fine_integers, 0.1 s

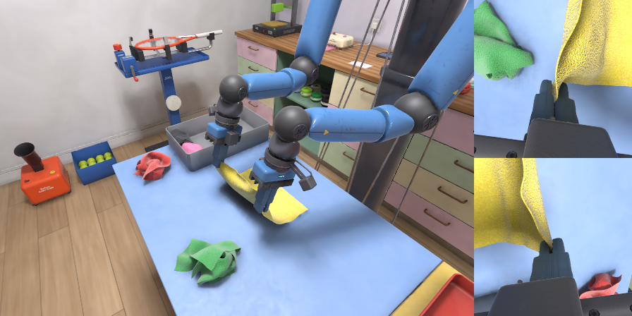R 570 -144 117, 31 3 -95, 94 11 32, 2. L 569 66 116, 31 -3 -95, -95 10 -31, 5. Base. Camera 850 402 607, -42 -66 -62, -83 56 -3
57050,-14360,11741,19329,21682,3458,189,56948,6634,11593,-19444,21654,-3384,549,0,0,0

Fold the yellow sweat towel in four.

57051,-14359,11740,19336,21693,3440,0,56953,6635,11591,-19445,21654,-3385,37,-4,-4,1
